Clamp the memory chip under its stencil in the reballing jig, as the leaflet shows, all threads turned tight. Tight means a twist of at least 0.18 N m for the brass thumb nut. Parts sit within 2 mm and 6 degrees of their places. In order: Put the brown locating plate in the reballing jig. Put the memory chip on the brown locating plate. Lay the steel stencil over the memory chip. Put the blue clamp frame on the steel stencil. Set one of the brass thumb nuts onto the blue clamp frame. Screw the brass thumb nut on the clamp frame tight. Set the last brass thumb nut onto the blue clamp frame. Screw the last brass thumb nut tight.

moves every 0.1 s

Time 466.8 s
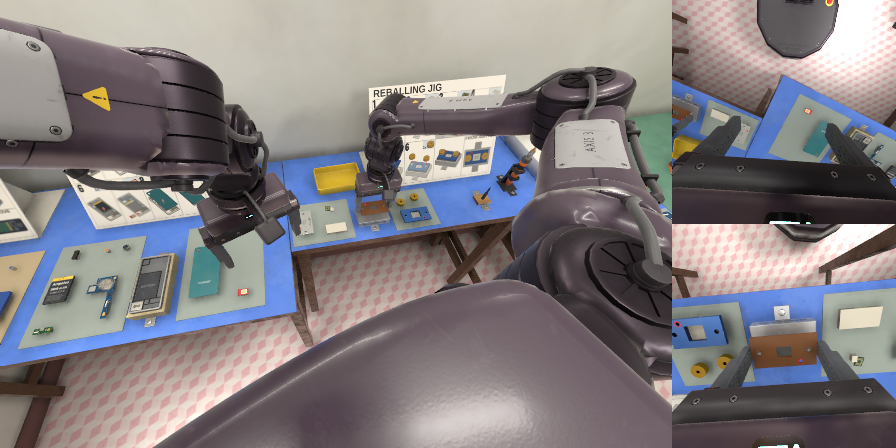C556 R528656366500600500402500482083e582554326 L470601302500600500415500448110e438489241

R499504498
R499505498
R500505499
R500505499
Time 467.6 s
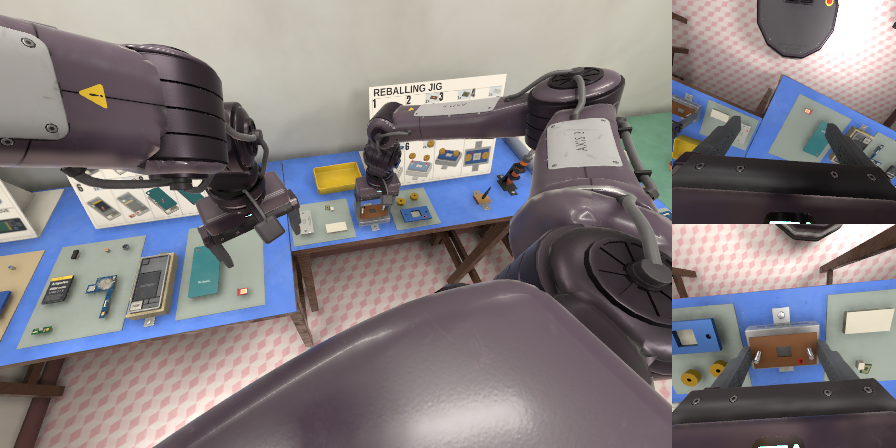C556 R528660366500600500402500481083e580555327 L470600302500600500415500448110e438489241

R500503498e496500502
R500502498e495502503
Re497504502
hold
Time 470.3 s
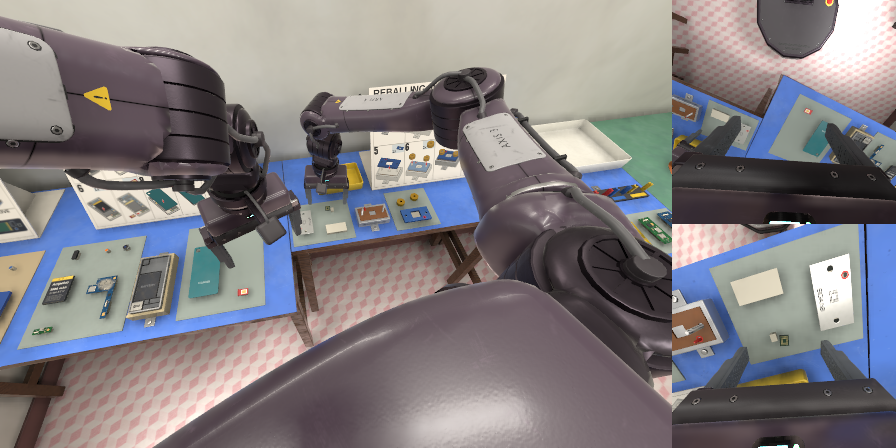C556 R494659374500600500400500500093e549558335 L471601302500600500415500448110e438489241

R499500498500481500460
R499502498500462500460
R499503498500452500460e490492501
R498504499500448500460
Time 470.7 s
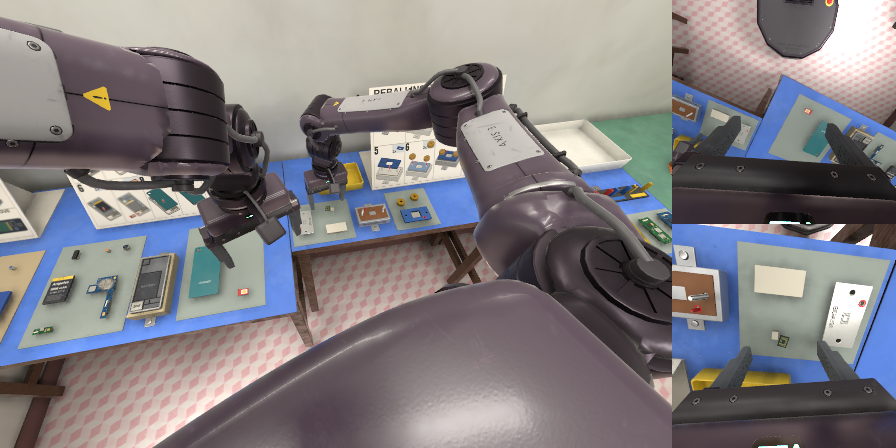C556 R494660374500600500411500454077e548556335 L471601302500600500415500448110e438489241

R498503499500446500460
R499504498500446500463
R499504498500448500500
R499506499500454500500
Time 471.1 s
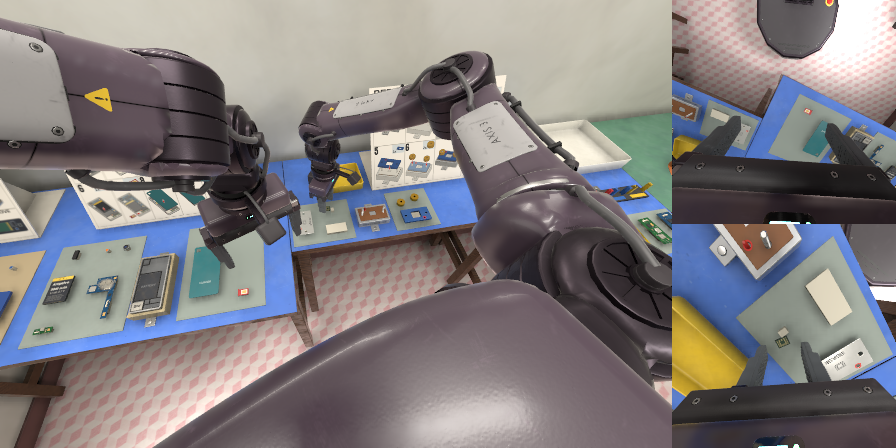C556 R493662374500600500472500404035e545553335 L471601302500600500415500448110e439489241

R499509499500470500500e492509500
R499512499500488500500e494515499
R501509498e497512499
R500502498501500500500
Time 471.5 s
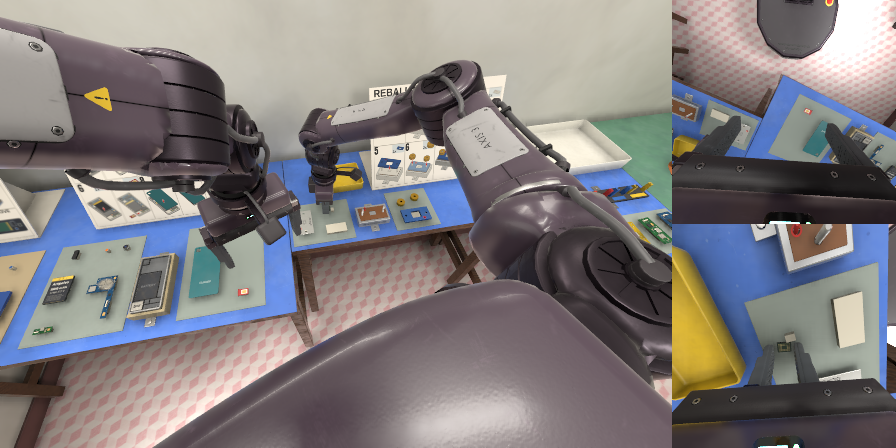C556 R493666374500600500499500400025e543557335 L471601302500600500415500448110e439489241

R500500498
hold
R500500498500500500491
hold
hold
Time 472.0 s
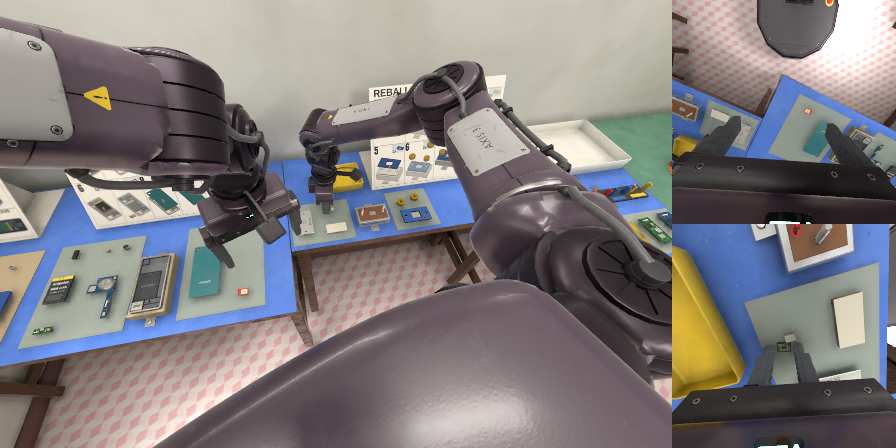C556 R493666374500600500500500400025e543557335 L471601302500600500415500448110e439489241

hold
R500498499
R500488499
R501475499500499500500
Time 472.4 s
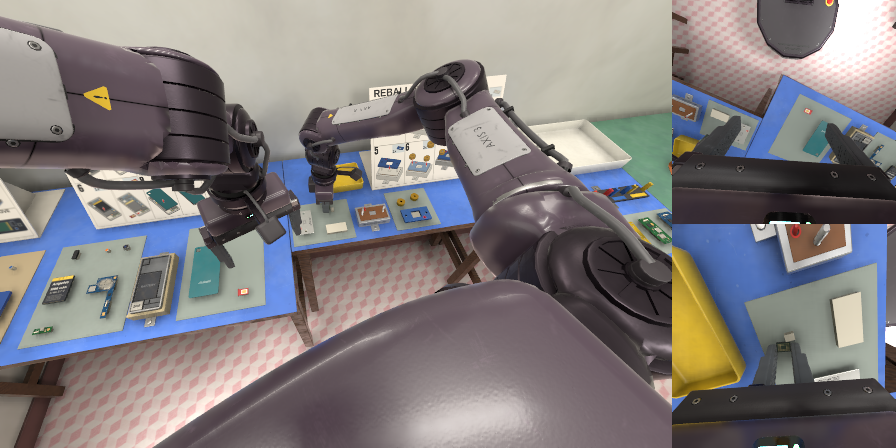C556 R493665374500600500500500400018e544556335 L471601302500600500415500448110e439489241

R505464497500493500500
R511461495500485500500
R521475493500470500500
R530492490500458499500
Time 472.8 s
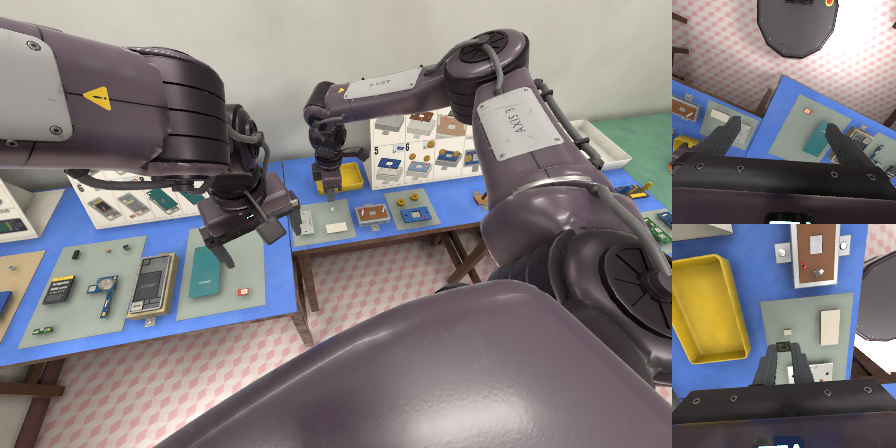C556 R498651373500600500525500403018e553547335 L471601302500600500415500448110e439489241

R534499490499452499500e529494496
R534499490499451500500e530501495
R534499489499452500500e532503493
R534499489500452500500e531503491
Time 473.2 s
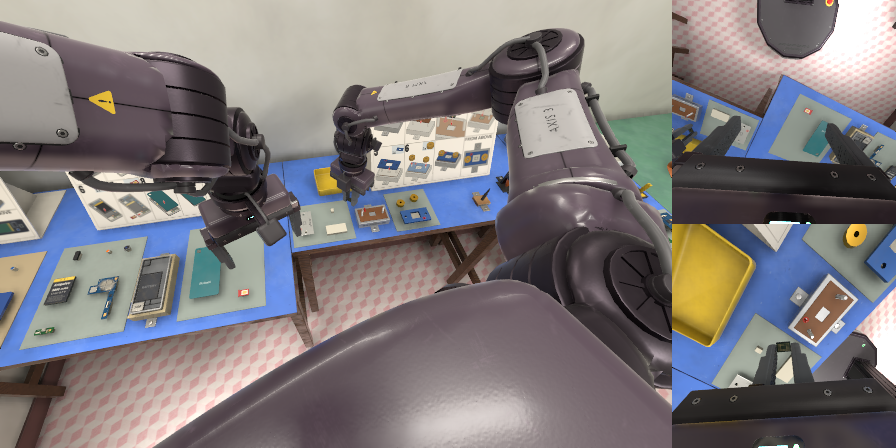C556 R511652369500600500578500437018e567546332 L471602302500600500415500448110e438490242

R533500489500451500500e530505490
R530500490500454500500e526504490
R525508492500464500500e519509492
R517516495500475500500e510511496
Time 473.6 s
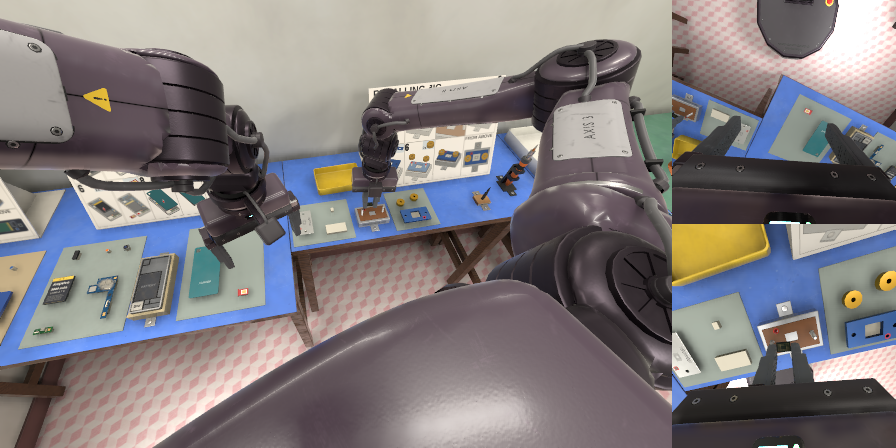C556 R525652365500600500600500501018e579548328 L470601302500600500415500448110e438489241

R509519497500487500500
R502516498
R499510498
hold
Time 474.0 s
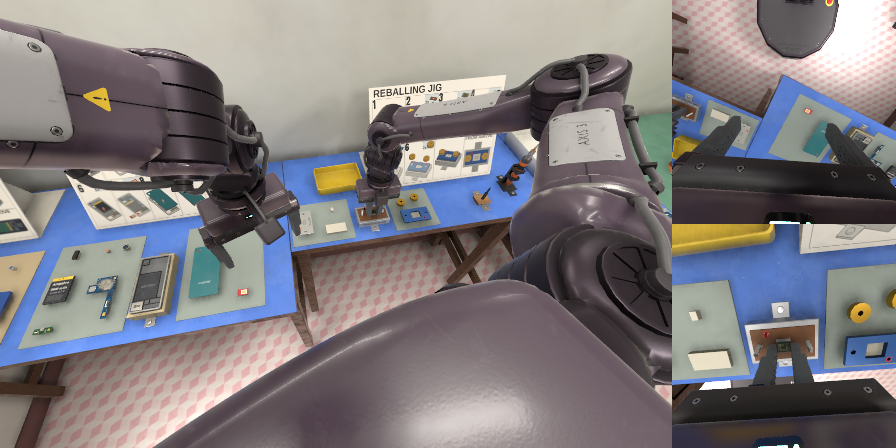C556 R528660364500600500598500518018e580551327 L470601302500600500415500448110e438489241

hold
hold
hold
R500500499
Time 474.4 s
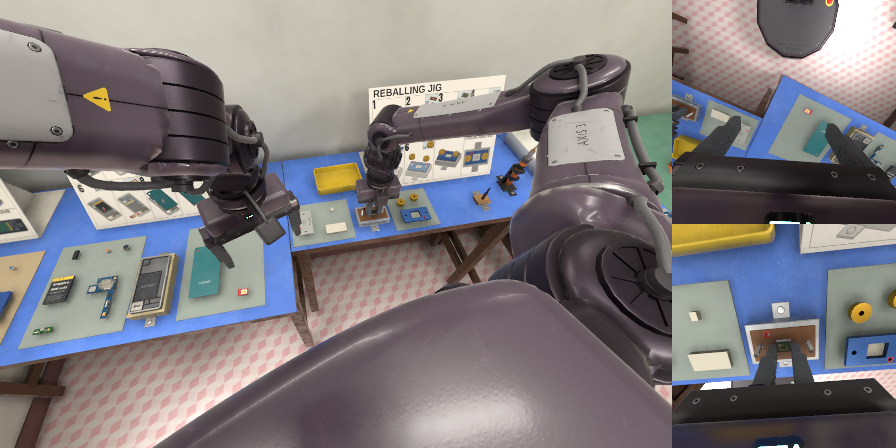C556 R528660364500600500598500518018e580551328 L470601302500600500415500448110e438489241

R500502499
R500502498
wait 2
R500499499
hold
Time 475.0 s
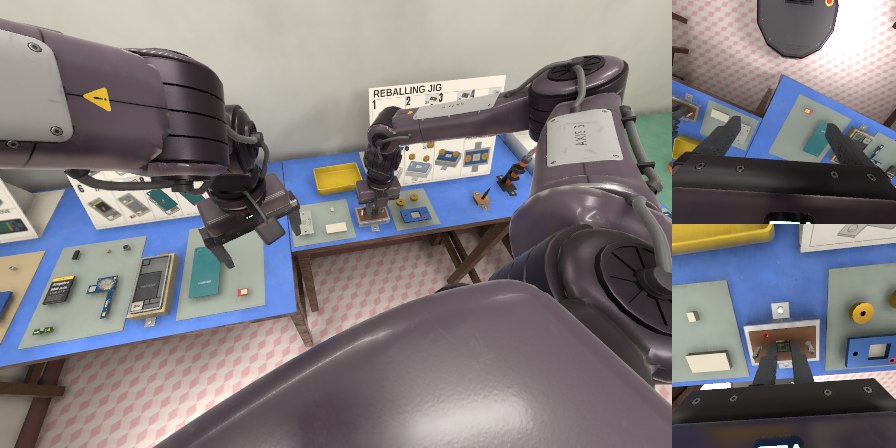C556 R528661364500600500598500518018e579551328 L470601302500600500415500448110e438489241

hold
R500499499500499500506
hold
hold
R499499498
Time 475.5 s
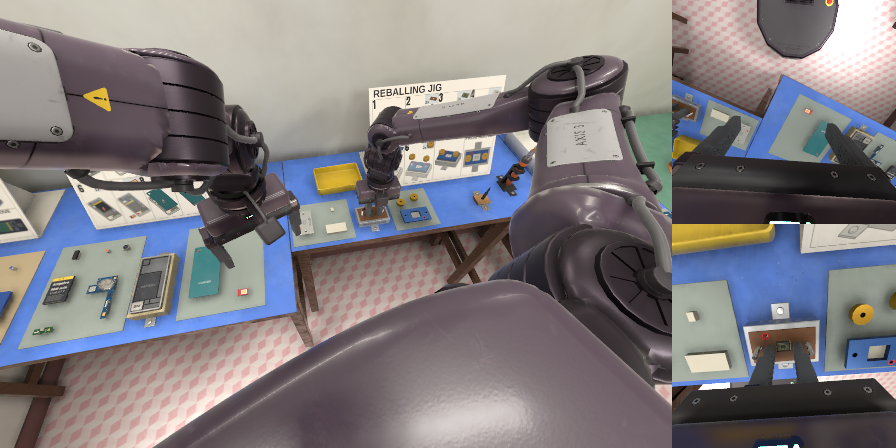C556 R528661365500600500598500519024e579551328 L470601302500600500415500448110e438489241

hold
hold
hold
R498485499
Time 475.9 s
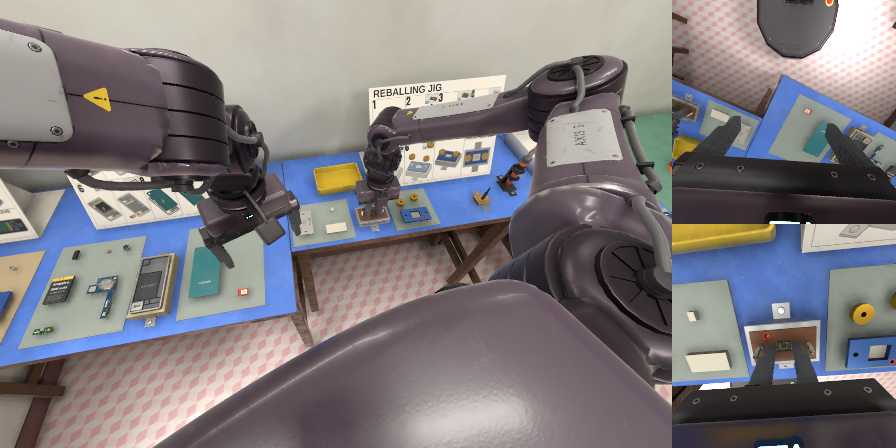C556 R528661364500600500598500519024e579551328 L470601302500600500415500448110e438489241

R493473498
R474474496
R454483493
R442491493500500499500e455498517
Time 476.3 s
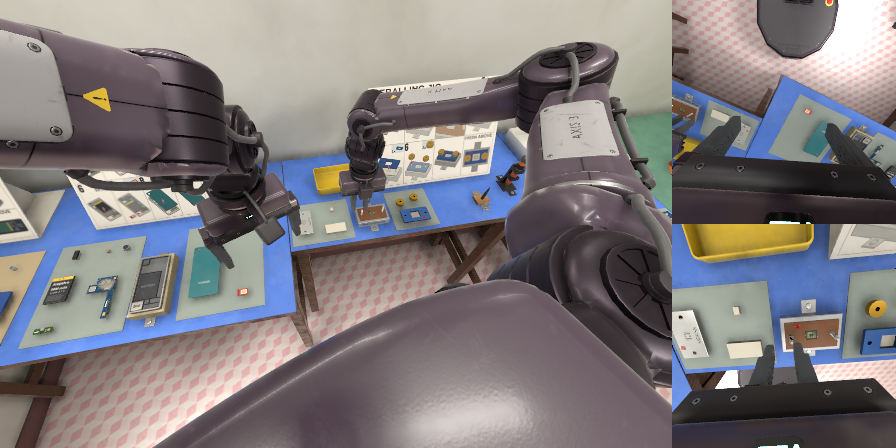C556 R514651363500600500598500519024e574548330 L470601302500600500415500448110e438489242

R440497493e449498516
R440499493 Le501500502
R441500492
R446505492
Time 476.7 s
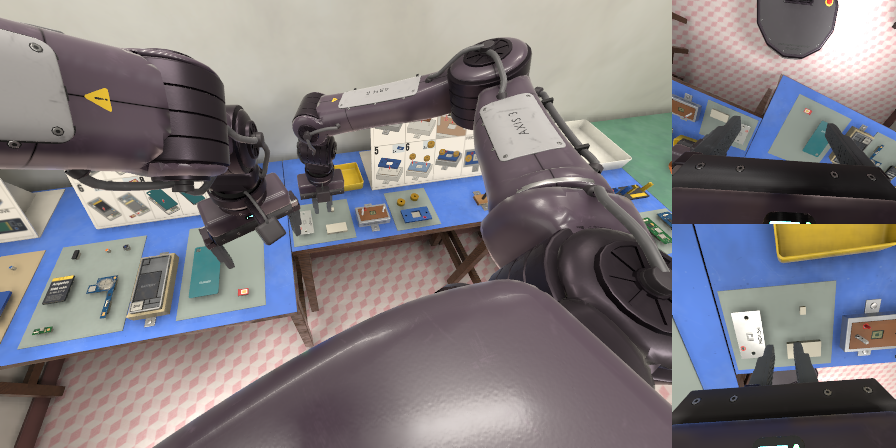C556 R488651360500600500598500519024e553549335 L471601302500600500415500448110e439489241

R452508494e451506501
R470516495e465509497
R487519497
R498513499
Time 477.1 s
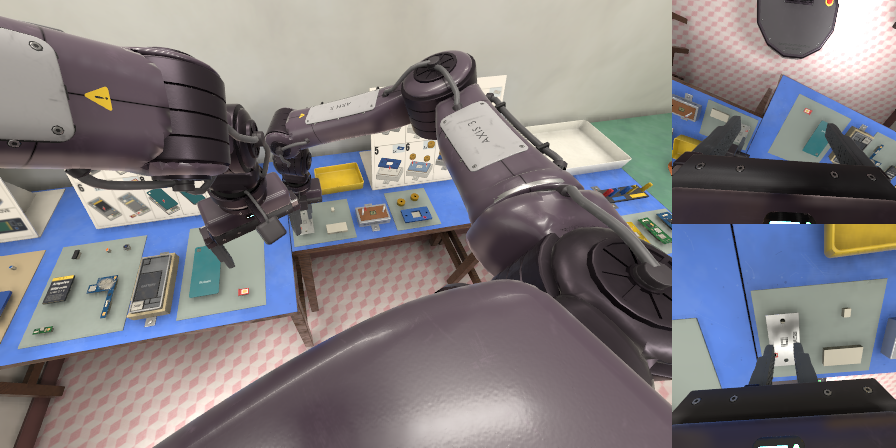C556 R478659359501600500598499519024e539553335 L471601302500600500415500448110e439489241

R500503500
hold
hold
R500502498500501500532
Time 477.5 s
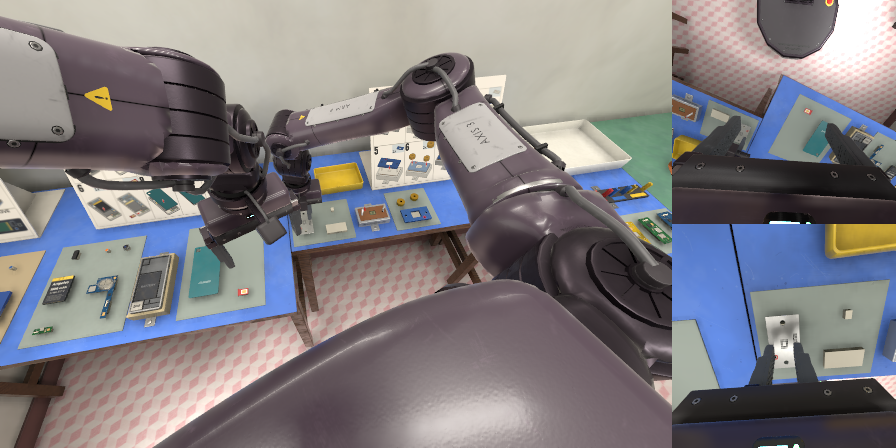C556 R477659359500600500598500519024e538554335 L471601302500600500415500448110e439489241

R500505498
R501506499
R501505499
R500505499
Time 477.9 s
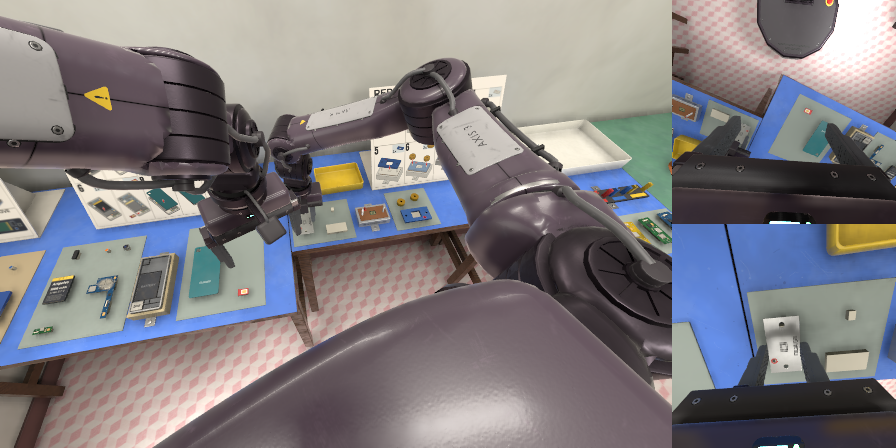C556 R477662359500600500598500518047e538555335 L471601302500600500415500448110e439489241

R500505498
R500505498
R500505499
R500503499
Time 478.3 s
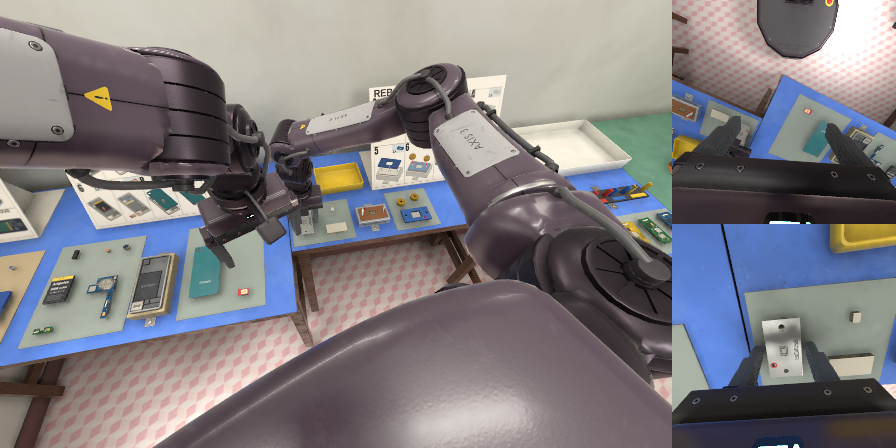C556 R478664359500600500598500518056e537557334 L471601302500600500415500448110e439489241

hold
hold
R499499499500500500487
hold
R500499498
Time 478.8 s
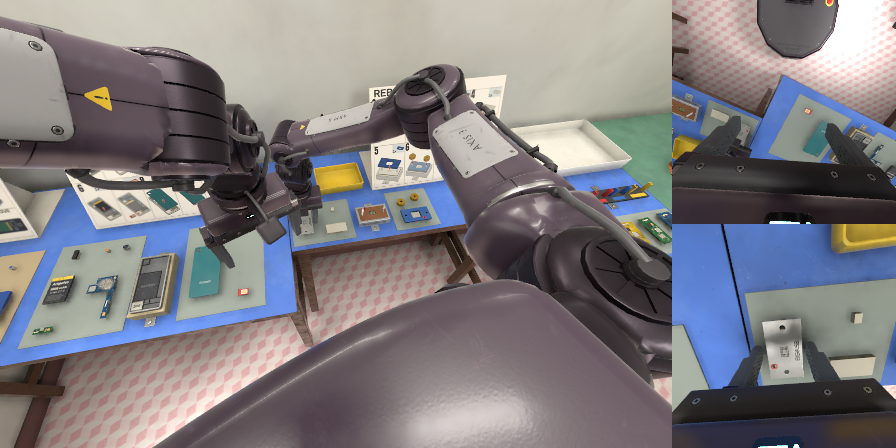C556 R477665359500600500598500518056e537557334 L471601302500600500415500448110e439489241

hold
hold
hold
hold
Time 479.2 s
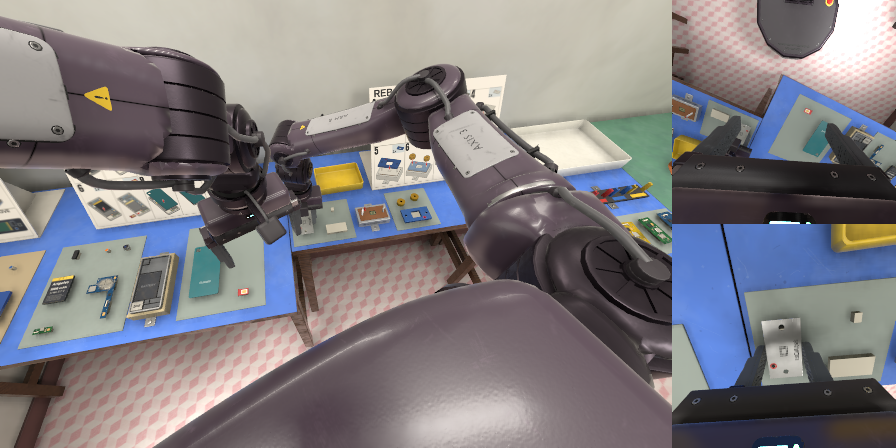C556 R477665359500600500598500518046e537557334 L471601302500600500415500448110e439489241

hold
R500496499
R500484499
R503472499501503500500
R520468501501517500500
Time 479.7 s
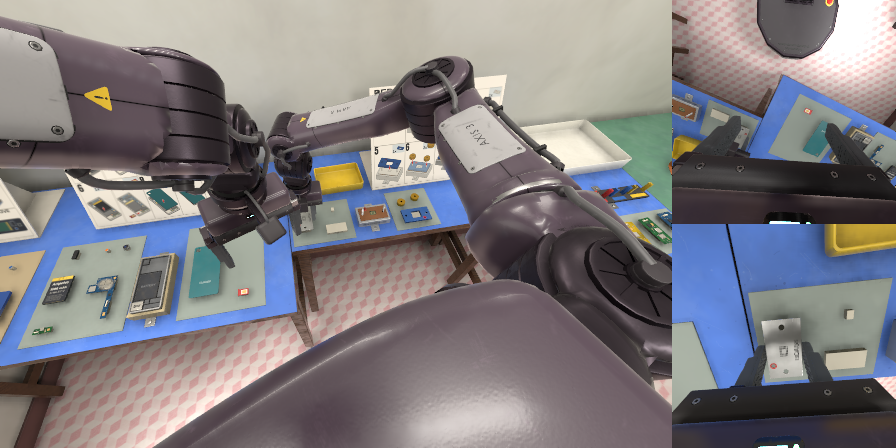C556 R478658359500600500599500516045e539554335 L471601302500600500415500448110e439489241

R539472504500534500500
R553484506500546500500
R559495506500551500500e550502495
R561500506500554500500e549504491
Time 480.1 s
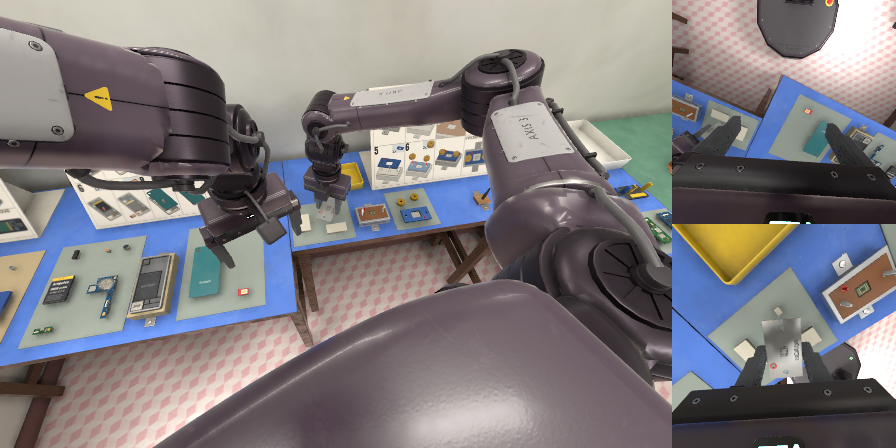C556 R499651362500600500589500455045e561552334 L471601302500600500415500448110e439489241

R559499507500553500500e546505488
R553499505500548500500e539504487
R545500504500542500500e530502488
R533503503500530500500
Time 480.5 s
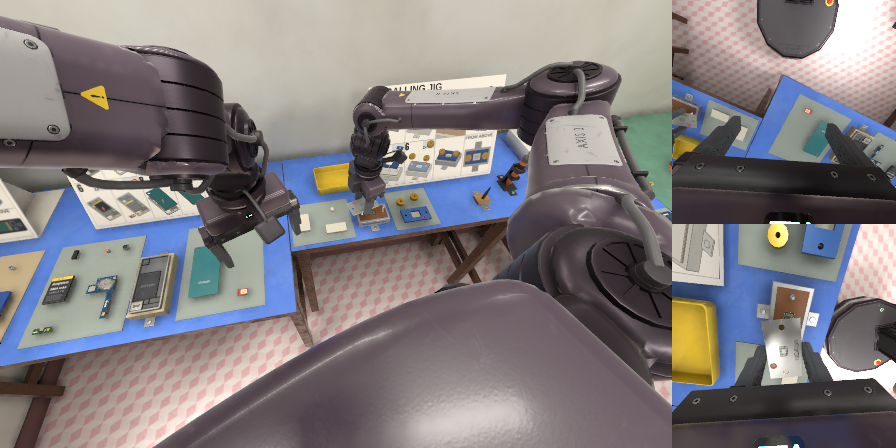C556 R522651365500600500535501406045e579553328 L470601302500600500415500448110e438489241

R521506502500519499500
R510504501500509499500
hold
R500499498500500500500
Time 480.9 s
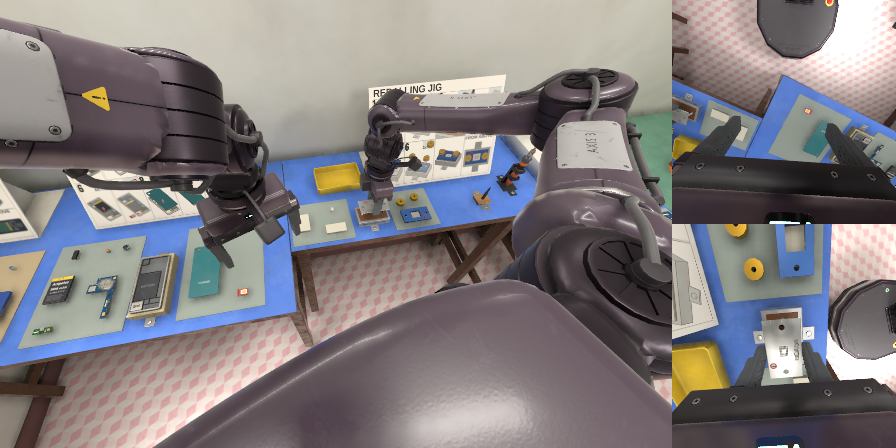C556 R528653366500600500518500402045e583554326 L470601302500600500415500448110e438489241

hold
hold
hold
R500500499
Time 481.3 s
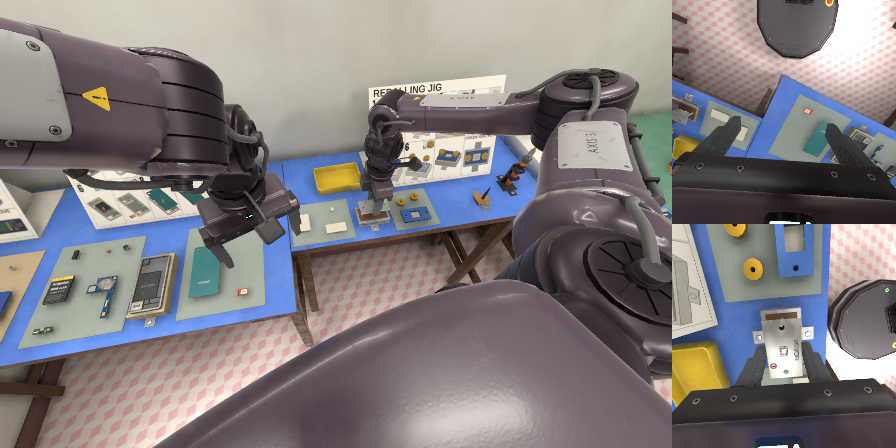C556 R528653366500600500518500402045e583554326 L470601302500600500415500448110e438489241

R499502499
R499504499
R500505499
R500504498
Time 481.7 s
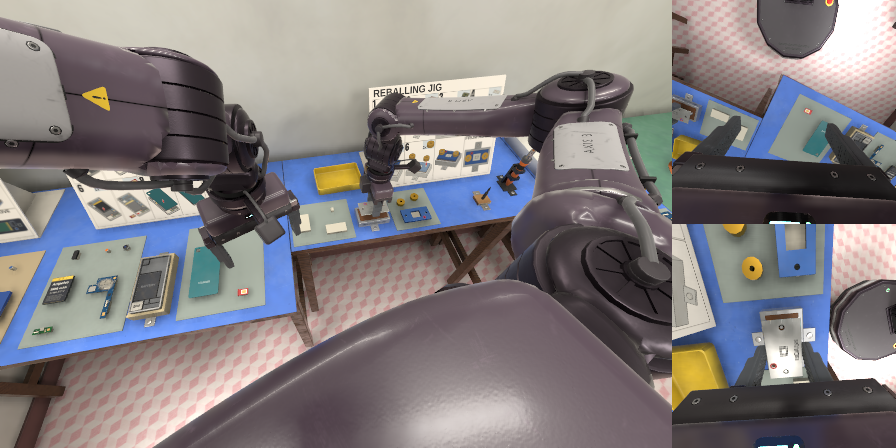C556 R528655366500600500518500402045e582555326 L470601302500600500415500448110e438489241

R500504498
R500504498
R500505499
R499505499
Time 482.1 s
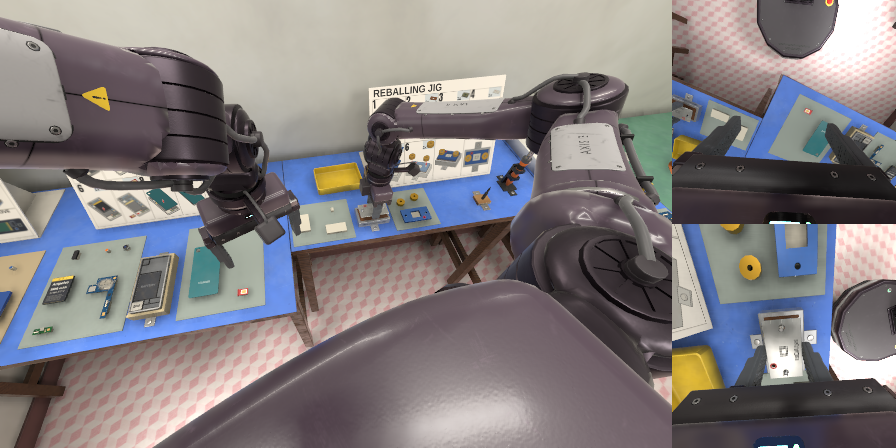C556 R528658366500600500518500402045e582556326 L470601302500600500415500448110e438489241

R499504498
R500504498
R500504499
R500504499
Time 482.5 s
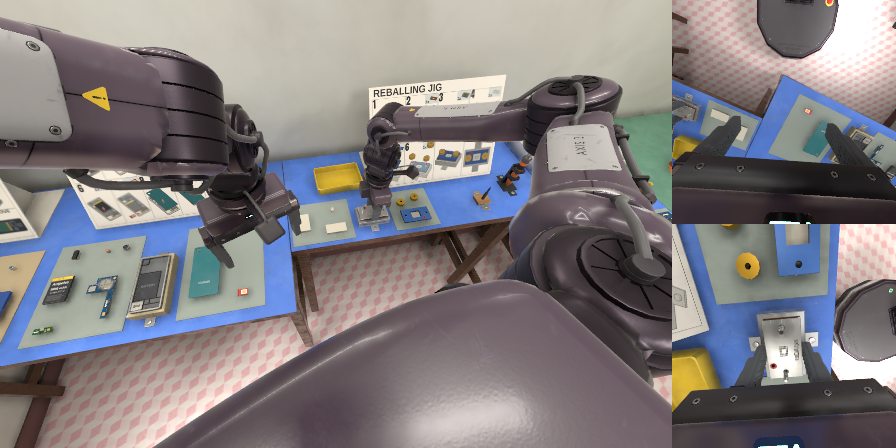C556 R528660366500600500518500402045e581557327 L470601302500600500415500448110e438489241

R500503498
R500501498
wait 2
R500499499500500500510
hold
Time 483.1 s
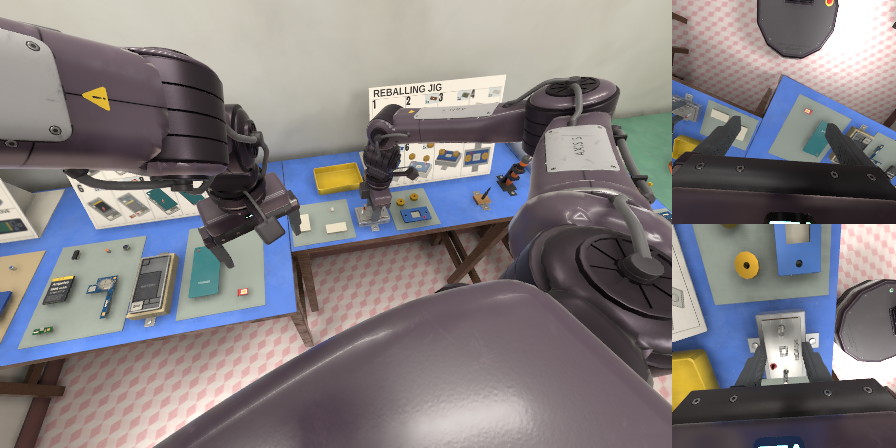C556 R528661366500600500518500402045e581557327 L470601302500600500415500448110e438489241

hold
hold
hold
hold
R500485498500502500538
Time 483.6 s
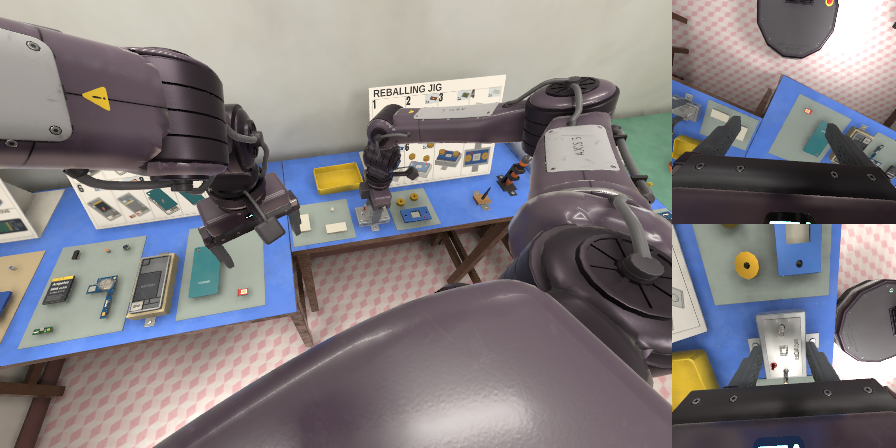C556 R528661366500600500518500402055e581557327 L470601302500600500415500448110e438489241

R504473498500506500500
R516474499500522500500
R529482499500539500500
R536491498500548500500
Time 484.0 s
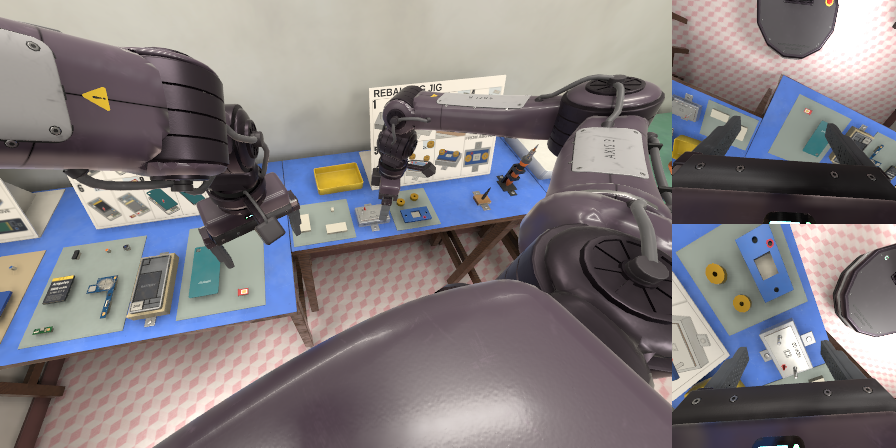C556 R537651366500600500476500403093e588555323 L470601302500600500415500448110e438489241

R537497498500551500500
R537499499500551500500e519498485
R537500499500551499500e516497486
R535502499500549499500
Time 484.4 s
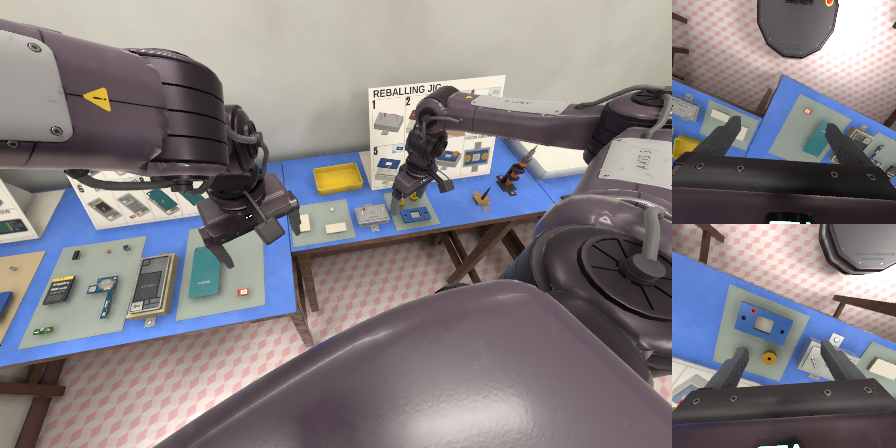C556 R553651366500600500415500447093e597555315 L470601302500600500415500448110e438489241

R531505498500543500500
R521512498500529500500
R510517499501514500500
R502512499
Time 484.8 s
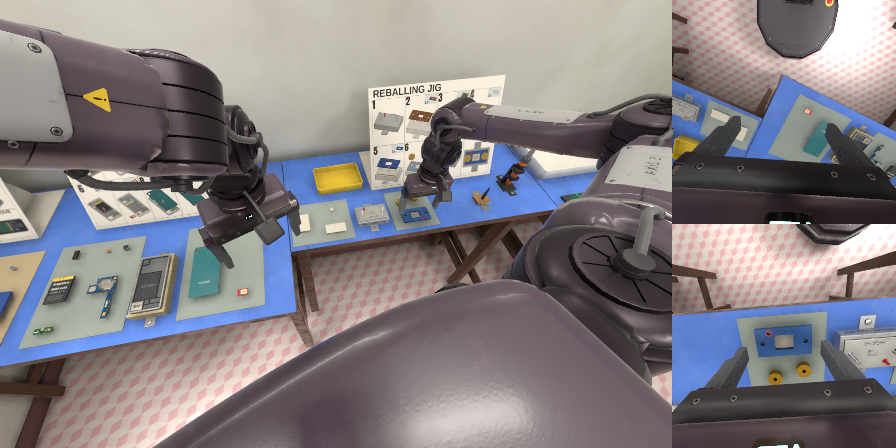C556 R561657366500600500402500482093e600555312 L470601302500600500415500448110e438489241

hold
R499499498500500500500
hold
R500500499
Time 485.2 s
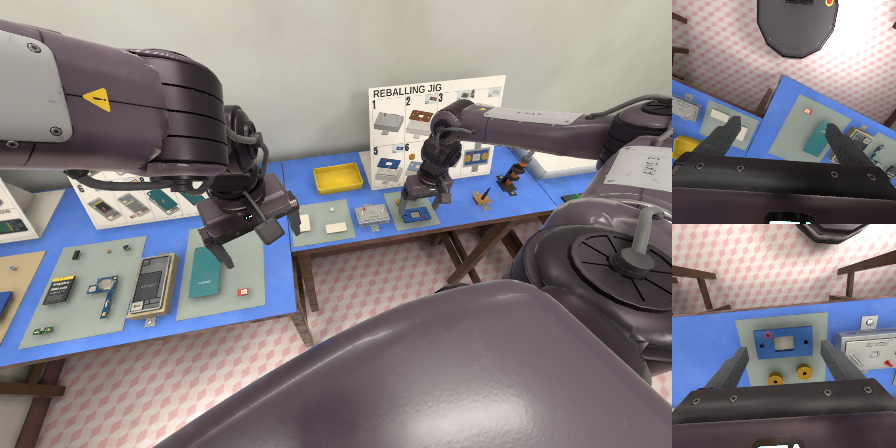C556 R561658366500600500402500482093e601556312 L470601302500600500415500448110e438489241

R500506499
R500513499
R500514499
R499511499
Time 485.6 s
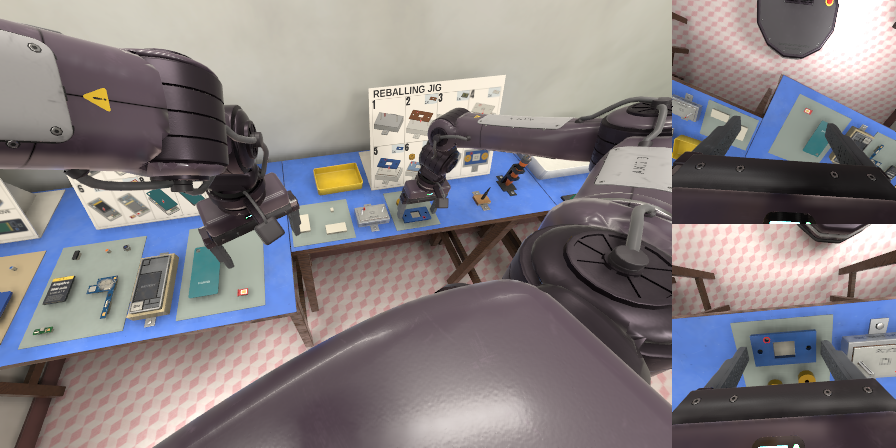C556 R561662366500600500402500482093e599557313 L470601302500600500415500448110e438489241

R499505498
hold
hold
R500499499
R500499499500500500484
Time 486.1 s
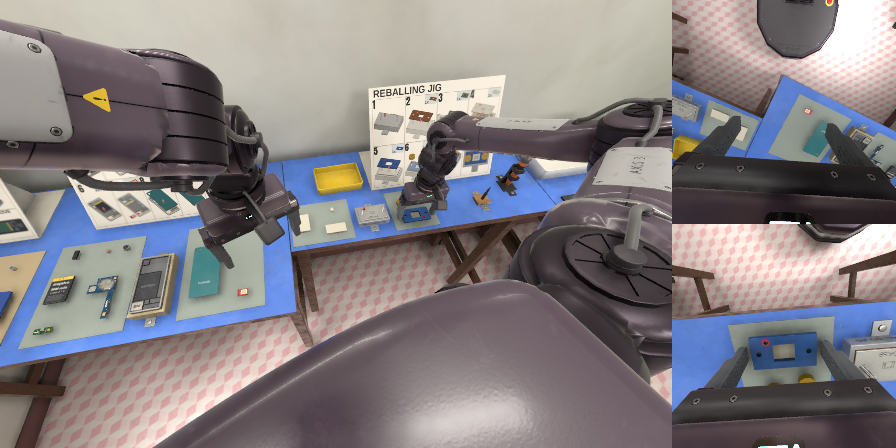C556 R561664366500600500402500482093e599557314 L470601302500600500415500448110e438489241

hold
hold
hold
hold
hold
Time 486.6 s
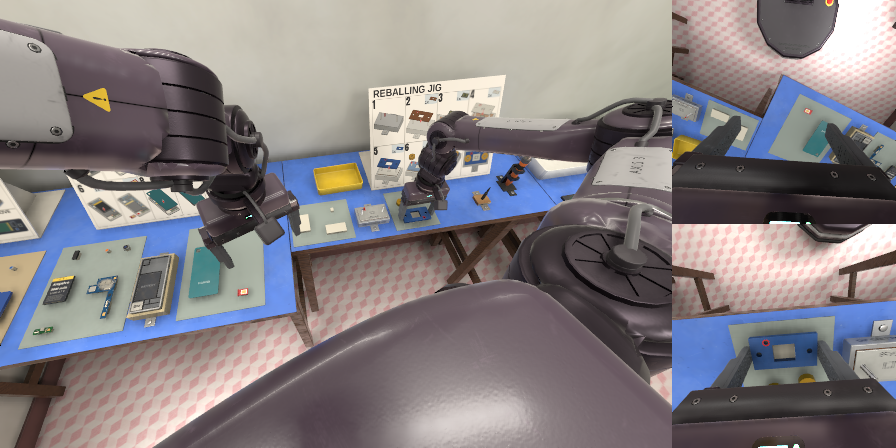C556 R561664366500600500402500482083e599557314 L470601302500600500415500448110e438489241

R500496499
R500485499
R498473499500497500500
R493469498500482500500
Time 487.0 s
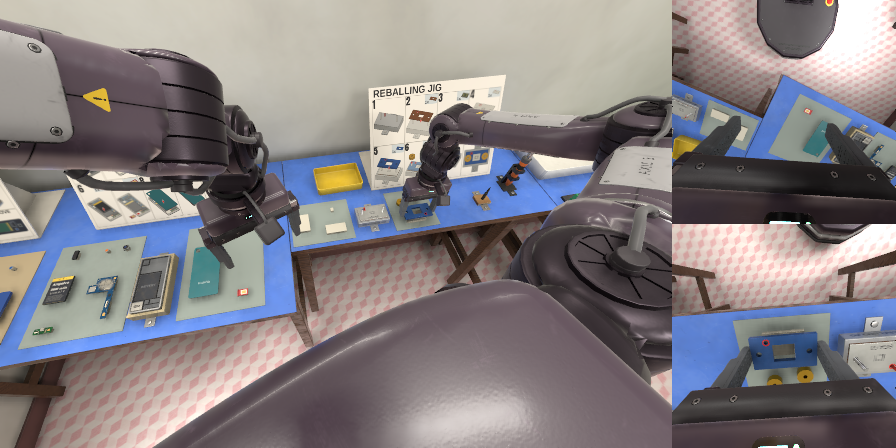C556 R561660366500600500402500481083e600556312 L470601302500600500415500448110e438489241

R487473499500465500500
R483484499500454499500
R480494499500449499500e490498511
R479499499500448500500e488497512
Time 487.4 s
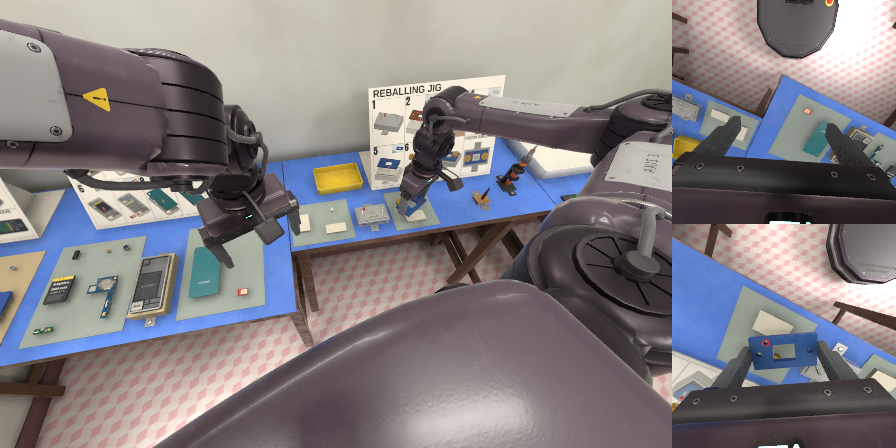C556 R554651366500600500434500425083e599555314 L470601302500600500415500448110e438489241

R480499500500448500500
R481499498500448500500
R481499498500448500500
R481499499500448500500
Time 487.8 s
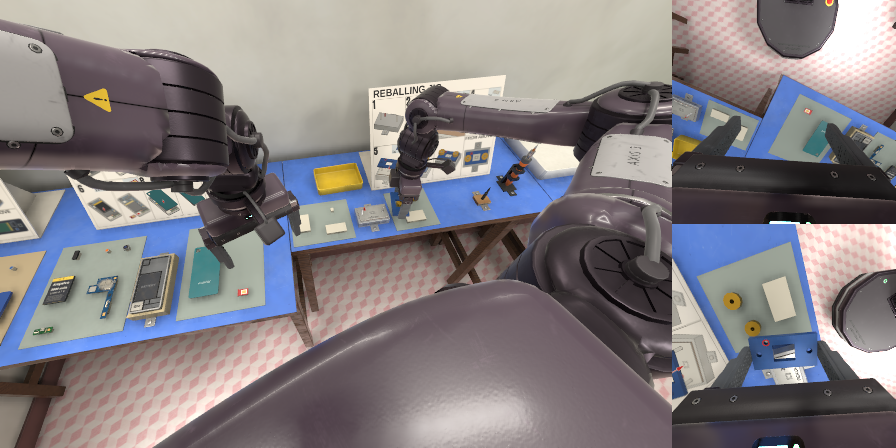C556 R545651366500600500507500400083e594554318 L470601302500600500415500448110e438489241

R481499499500447500500
R481498499500447500500e486495512
R481498499500448500500
R481498499500448500500
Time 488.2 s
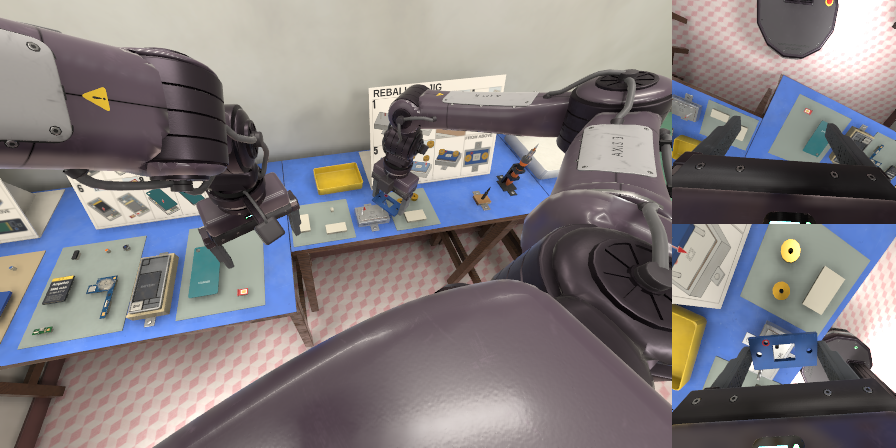C556 R537651366500600500577500436083e589553322 L470601302500600500415500448110e438489241

R481499498500449500500
R482499499500454501500
R485500499500460500500
R490503499500471500500
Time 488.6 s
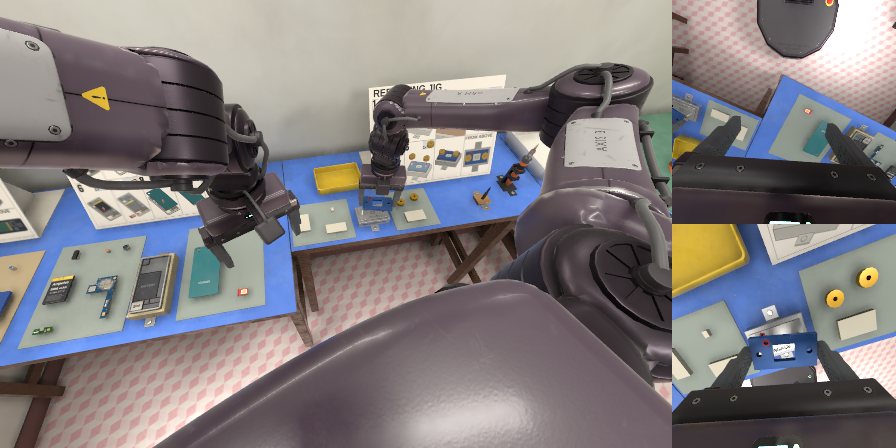C556 R530651366500600500600500493083e584552325 L470601302500600500415500448110e438489241

R494505499500481500500
R497504498500491500500
hold
hold
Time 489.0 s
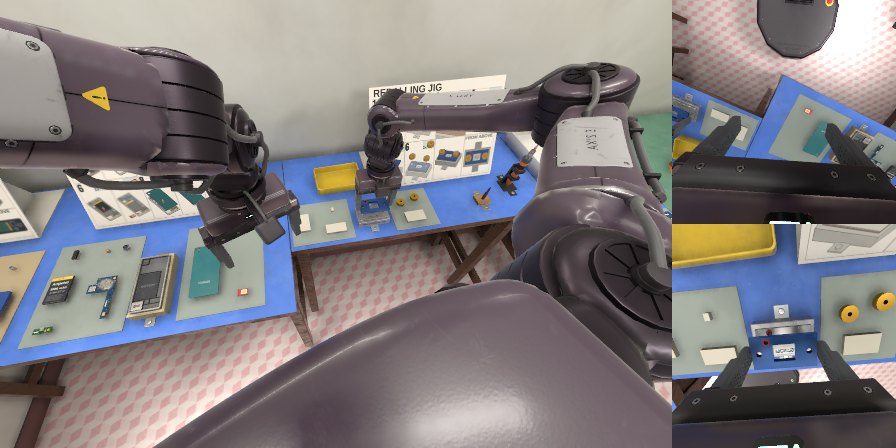C556 R528653366500600500598500518083e582553326 L470601302500600500415500448110e438489241

R500498499500500500500
hold
R499499499
R499500499
R500501498500499500500
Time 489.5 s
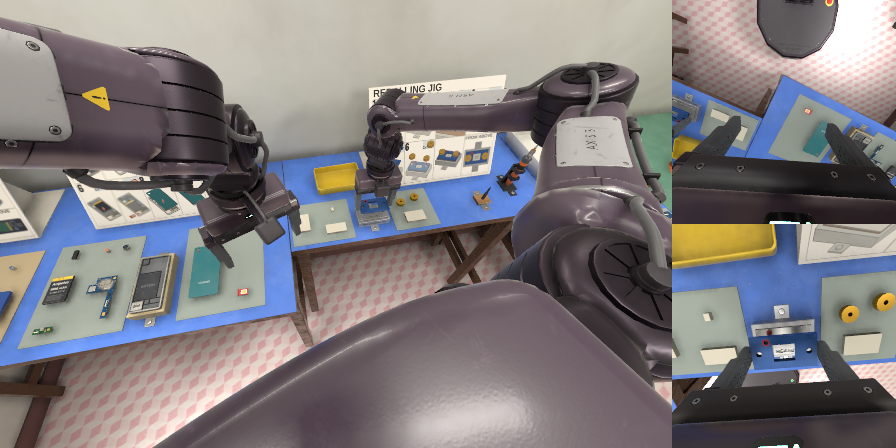C556 R528653366500600500598500518083e582553326 L470601302500600500415500448110e438489241

R500503498
R500504499e495499503
R499504499
R500504499
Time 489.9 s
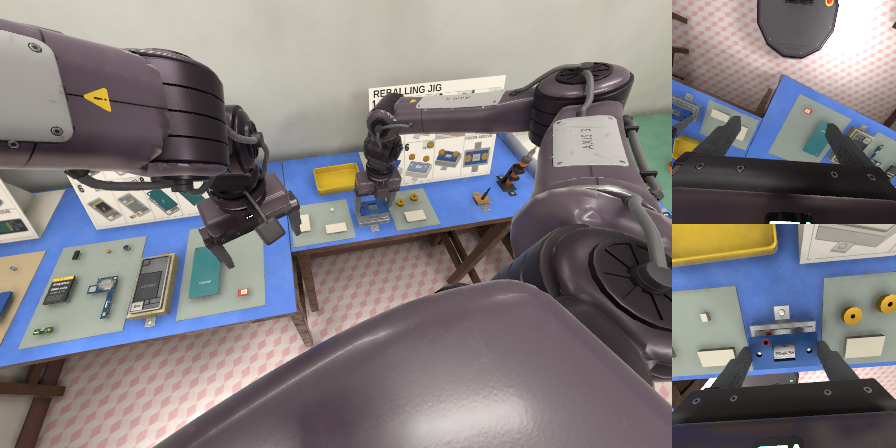C556 R528656366500600500598500519083e581553327 L470601302500600500415500448110e438489241

R500505498
R500504499
R500504499
R500505498
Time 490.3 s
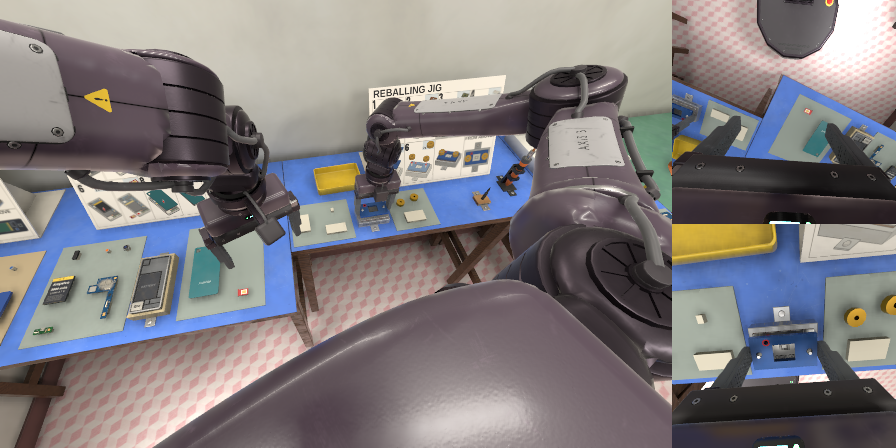C556 R528658366500600500598500519083e580554327 L470601302500600500415500448110e438489241

R500505498
R500504499
R499503499
hold
